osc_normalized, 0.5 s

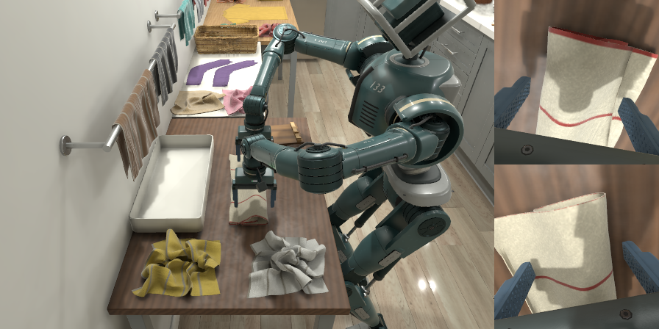R 447 -98 35, 1 0 -100, -100 0 -1, 100. L 451 135 34, 1 1 -100, 100 0 1, 100. Base. Camera 457 972 819, 1 -80 -61, -100 0 -2

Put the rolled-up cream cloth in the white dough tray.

[-0.002, 0.002, -0.085, 0.000, 0.000, 0.000, -0.81, -0.007, 0.002, -0.084, 0.000, 0.000, 0.000, -0.81, 0.000, 0.000, 0.000]
